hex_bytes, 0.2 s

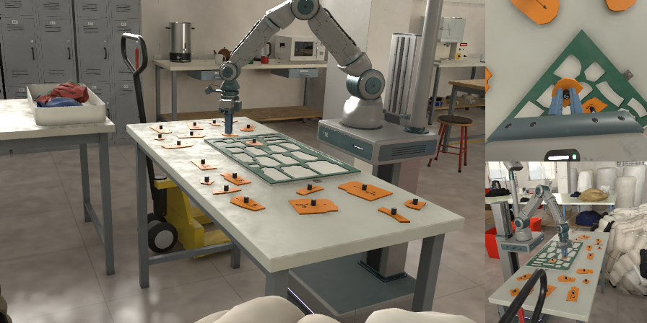R -38 437 1802, 1 100 0, 28 0 96, 13. Base. Camera 1329, 1 30 95, 100 -4 0

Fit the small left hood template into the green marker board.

71F8FC86481180E888FFF800800800
